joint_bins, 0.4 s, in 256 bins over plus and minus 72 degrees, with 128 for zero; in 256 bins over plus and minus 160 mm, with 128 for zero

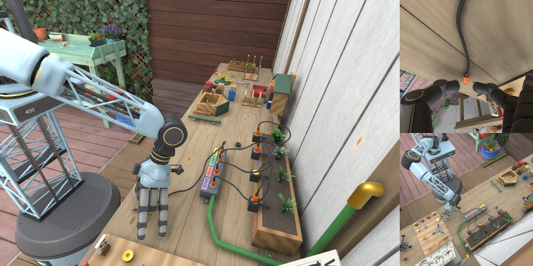R joints 37 66 51 86 113 -80 -100, 743 -183 29, -25 -34 -91, 70 -71 7, 25, tips 0 -25 158, 30 125 157, 0 23 160, -30 123 159. Torso joints 543. Camera 1020 -504 586, -23 79 -56, 95 31 5

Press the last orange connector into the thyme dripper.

127 131 126 127 125 130 128 43 128 128 128 128 128 128 128 128 128 128 128 128 128
